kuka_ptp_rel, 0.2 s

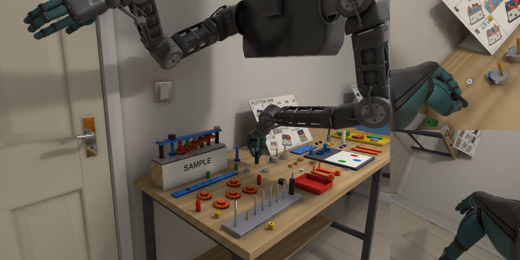R joints 63 11 -46 79 0 -80 -29, 744 -135 534, 53 -72 -44, 75 64 -15, 96, tips 15 -12 123, 21 106 124, 4 106 125, -13 107 122. L joints -11 16 -81 102 11 -53 -35, -26 -133 57, 0 0 -100, 33 94 0, 11, tips 15 -34 124, 24 -60 126, 6 -59 125, -10 -41 58. Torso joints 634. Base. Camera 923 579 451, -62 -75 -23, -77 64 -2

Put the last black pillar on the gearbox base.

L: PTP_REL {A1 3.08, A2 3.21, A3 1.77, A4 4.09, A5 4.97, A6 -1.81, A7 -1.61}
L: GRIP(0.0)
